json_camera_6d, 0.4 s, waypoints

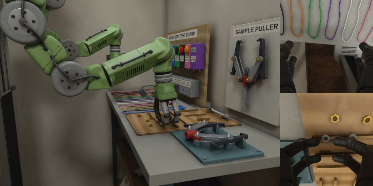R 97 107 762, 10 97 21, -24 -18 96, 23, tips 18 -19 131, 18 20 131, -18 19 131, -18 -19 130. L -136 -80 1206, 1 98 18, 31 17 -94, 126, tips 18 74 147, 18 -74 147, -18 -74 147, -18 74 147. Base. Camera 259, -1 -98 -18
{"right": {"position": [0.097, 0.107, 0.762], "rotation": [-0.966, 0.148, -0.213, -0.238, -0.176, 0.955], "gripper": 0.023, "thumb": [0.018, -0.019, 0.131], "index": [0.018, 0.020, 0.131], "middle": [-0.018, 0.019, 0.131], "ring": [-0.018, -0.019, 0.130]}, "left": {"position": [-0.136, -0.080, 1.206], "rotation": [0.951, -0.062, 0.303, 0.309, 0.171, -0.936], "gripper": 0.126, "thumb": [0.018, 0.074, 0.147], "index": [0.018, -0.074, 0.147], "middle": [-0.018, -0.074, 0.147], "ring": [-0.018, 0.074, 0.147]}, "base": [0.000, 0.000, 0.000]}

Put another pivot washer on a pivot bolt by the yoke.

{"right": {"position": [0.097, 0.114, 0.763], "rotation": [-0.965, 0.150, -0.213, -0.238, -0.176, 0.955], "gripper": 0.023, "thumb": [0.018, -0.019, 0.131], "index": [0.018, 0.020, 0.131], "middle": [-0.018, 0.019, 0.131], "ring": [-0.018, -0.018, 0.130]}, "left": {"position": [-0.136, -0.080, 1.206], "rotation": [0.951, -0.062, 0.303, 0.309, 0.172, -0.935], "gripper": 0.126, "thumb": [0.018, 0.074, 0.147], "index": [0.018, -0.074, 0.147], "middle": [-0.018, -0.074, 0.147], "ring": [-0.018, 0.074, 0.147]}, "base": [0.000, 0.000, 0.000]}
